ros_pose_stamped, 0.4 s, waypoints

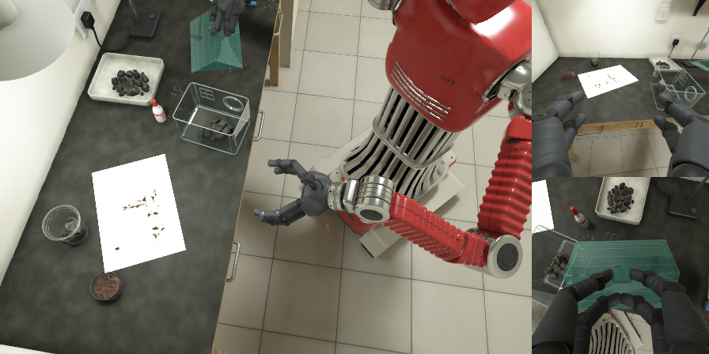R 496 -435 968, 32 -18 -93, -51 -86 0, 20, tips 19 -16 146, 18 20 146, -18 5 142, -18 -5 142. L 672 32 958, 56 -72 -41, -78 -62 4, 103, tips 18 60 146, 18 -59 147, -18 -60 147, -18 60 147. Camera 887 331 1808, -24 -35 -90, -81 59 -1
right_pose: {position: {x: 0.4959, y: -0.4351, z: 0.9677}, orientation: {x: 0.948, y: -0.259, z: 0.180, w: 0.047}}
right_gripper: {position: 0.0195}
right_thumb: {thumb_x: 0.0187, thumb_y: -0.0158, thumb_z: 0.1462}
right_index: {index_x: 0.0184, index_y: 0.0198, index_z: 0.1462}
right_middle: {middle_x: -0.0184, middle_y: 0.0051, middle_z: 0.1417}
right_ring: {ring_x: -0.0184, ring_y: -0.0051, ring_z: 0.1421}
left_pose: {position: {x: 0.6717, y: 0.0320, z: 0.9585}, orientation: {x: 0.760, y: -0.356, z: 0.483, w: 0.250}}
left_gripper: {position: 0.1033}
left_thumb: {thumb_x: 0.0183, thumb_y: 0.0598, thumb_z: 0.1465}
left_index: {index_x: 0.0184, index_y: -0.0595, index_z: 0.1470}
left_middle: {middle_x: -0.0184, middle_y: -0.0599, middle_z: 0.1470}
left_ring: {ring_x: -0.0184, ring_y: 0.0597, ring_z: 0.1469}

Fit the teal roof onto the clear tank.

right_pose: {position: {x: 0.5388, y: -0.3877, z: 0.9706}, orientation: {x: 0.981, y: -0.038, z: 0.192, w: 0.004}}
right_gripper: {position: 0.0048}
right_thumb: {thumb_x: 0.0187, thumb_y: 0.0066, thumb_z: 0.1356}
right_index: {index_x: 0.0184, index_y: -0.0133, index_z: 0.1295}
right_middle: {middle_x: -0.0184, middle_y: -0.0131, middle_z: 0.1315}
right_ring: {ring_x: -0.0184, ring_y: 0.0138, ring_z: 0.1316}
left_pose: {position: {x: 0.6718, y: 0.0320, z: 0.9586}, orientation: {x: 0.760, y: -0.356, z: 0.483, w: 0.250}}
left_gripper: {position: 0.1037}
left_thumb: {thumb_x: 0.0183, thumb_y: 0.0600, thumb_z: 0.1464}
left_index: {index_x: 0.0184, index_y: -0.0598, index_z: 0.1469}
left_middle: {middle_x: -0.0184, middle_y: -0.0602, middle_z: 0.1470}
left_ring: {ring_x: -0.0184, ring_y: 0.0601, ring_z: 0.1468}
